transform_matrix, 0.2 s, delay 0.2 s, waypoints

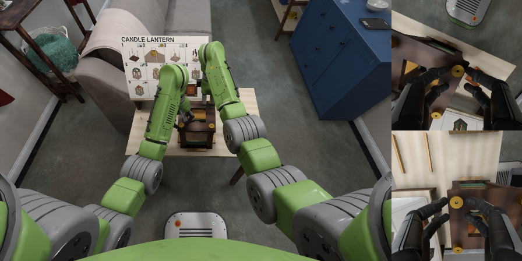R 628 -59 1009, 0 -1 -100, -100 4 0, 30, tips 18 -23 147, 18 23 147, -18 23 146, -18 -23 146. L 518 66 1010, 0 -1 -100, -35 94 -1, 31, tips 18 23 146, 18 -23 147, -18 -23 146, -18 23 146. Base. Camera 102 0 1649, 50 0 -87, 0 -100 0
right matrix: -0.039 -0.999 -0.003 0.628 -0.999 0.039 -0.006 -0.059 0.006 0.003 -1.000 1.009; gripper: 0.030; thumb: 0.018 -0.023 0.147; index: 0.018 0.023 0.147; middle: -0.018 0.023 0.146; ring: -0.018 -0.023 0.146
left matrix: -0.939 -0.345 -0.001 0.518 -0.345 0.939 -0.007 0.066 0.003 -0.006 -1.000 1.010; gripper: 0.031; thumb: 0.018 0.023 0.146; index: 0.018 -0.023 0.147; middle: -0.018 -0.023 0.146; ring: -0.018 0.023 0.146
base: 0.000 0.000 0.000

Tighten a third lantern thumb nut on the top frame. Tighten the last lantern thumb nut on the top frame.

right matrix: -0.024 -1.000 -0.004 0.628 -1.000 0.024 -0.006 -0.058 0.006 0.004 -1.000 1.009; gripper: 0.018; thumb: 0.018 -0.015 0.147; index: 0.018 0.015 0.147; middle: -0.018 0.016 0.146; ring: -0.018 -0.016 0.146
left matrix: -0.940 -0.341 -0.002 0.517 -0.341 0.940 -0.006 0.066 0.004 -0.005 -1.000 1.010; gripper: 0.021; thumb: 0.018 0.016 0.146; index: 0.018 -0.015 0.147; middle: -0.018 -0.016 0.146; ring: -0.018 0.016 0.146
